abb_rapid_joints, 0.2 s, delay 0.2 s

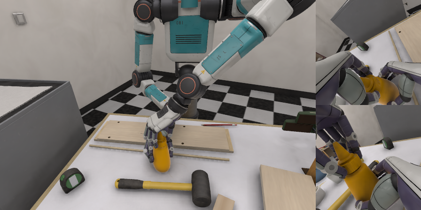R joints -3 13 -41 98 -63 -57 157, 471 -66 60, 82 38 -42, 42 -91 0, 55, tips 15 12 122, 20 82 124, 4 82 123, -12 84 120, -28 80 106. L joints 102 12 -137 98 53 -11 51, 468 -68 138, 0 0 -100, -38 92 0, 35, tips 16 -20 122, 20 -69 123, 4 -70 122, -13 -63 120, -28 -66 108. Torso joints 434. Camera 932 46 555, -84 -20 -50, -20 98 -5
T_ROB_R: MoveAbsJ [-2.6,12.8,-40.9,97.9,-63.1,-56.9,156.5], vmax, fine, tool0;
T_ROB_R: g_MoveTo 55.1;
T_ROB_R: Set_thumb [15.2,11.7,122.5];
T_ROB_R: Set_index [20.0,81.6,123.6];
T_ROB_R: Set_middle [4.1,82.1,123.0];
T_ROB_R: Set_ring [-12.2,83.7,119.8];
T_ROB_R: Set_little [-28.0,79.9,106.4];
T_ROB_L: MoveAbsJ [102.0,12.3,-137.0,98.0,53.4,-10.8,50.7], vmax, fine, tool0;
T_ROB_L: g_MoveTo 35.1;
T_ROB_L: Set_thumb [16.1,-19.5,122.1];
T_ROB_L: Set_index [20.3,-69.2,123.1];
T_ROB_L: Set_middle [3.7,-70.0,121.7];
T_ROB_L: Set_ring [-12.6,-63.3,119.6];
T_ROB_L: Set_little [-27.5,-65.7,107.7];
Set_torso [434.0];

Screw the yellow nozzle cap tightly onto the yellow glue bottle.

T_ROB_R: g_MoveTo 40.3;
T_ROB_R: Set_thumb [13.2,35.7,117.5];
T_ROB_R: Set_index [19.3,73.3,123.6];
T_ROB_R: Set_middle [4.1,71.8,121.8];
T_ROB_R: Set_ring [-12.5,79.8,119.7];
T_ROB_L: MoveAbsJ [106.5,6.2,-145.9,94.9,55.7,1.8,48.8], vmax, fine, tool0;
T_ROB_L: g_MoveTo 20.0;
T_ROB_L: Set_thumb [15.8,-43.7,115.1];
T_ROB_L: Set_index [20.2,-52.5,119.2];
T_ROB_L: Set_middle [4.5,-62.2,119.1];
T_ROB_L: Set_little [-27.5,-65.9,107.7];
